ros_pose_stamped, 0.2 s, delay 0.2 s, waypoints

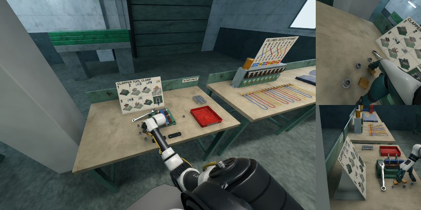R 524 -246 885, 0 -1 -100, 97 24 0, 96, tips 16 -12 123, 23 105 124, 6 105 125, -10 41 66, -22 39 60. Base. Camera 63 -49 1568, 65 -41 -65, -53 -85 0
pose: {position: {x: 0.5239, y: -0.2464, z: 0.8853}, orientation: {x: 0.617, y: 0.787, z: -0.005, w: 0.004}}
gripper: {position: 0.0960}
thumb: {thumb_x: 0.0155, thumb_y: -0.0119, thumb_z: 0.1231}
index: {index_x: 0.0233, index_y: 0.1053, index_z: 0.1244}
middle: {middle_x: 0.0062, middle_y: 0.1046, middle_z: 0.1254}
ring: {ring_x: -0.0102, ring_y: 0.0408, ring_z: 0.0655}
little: {little_x: -0.0216, little_y: 0.0390, little_z: 0.0595}
base: {forward: 0.0000, left: 0.0000, turn_left: 0.000}

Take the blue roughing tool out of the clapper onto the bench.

pose: {position: {x: 0.5239, y: -0.2464, z: 0.9053}, orientation: {x: 0.617, y: 0.787, z: -0.005, w: 0.004}}
gripper: {position: 0.0808}
thumb: {thumb_x: 0.0145, thumb_y: -0.0003, thumb_z: 0.1240}
index: {index_x: 0.0234, index_y: 0.0919, index_z: 0.1249}
middle: {middle_x: 0.0060, middle_y: 0.0940, middle_z: 0.1253}
ring: {ring_x: -0.0102, ring_y: 0.0408, ring_z: 0.0657}
little: {little_x: -0.0209, little_y: 0.0391, little_z: 0.0588}
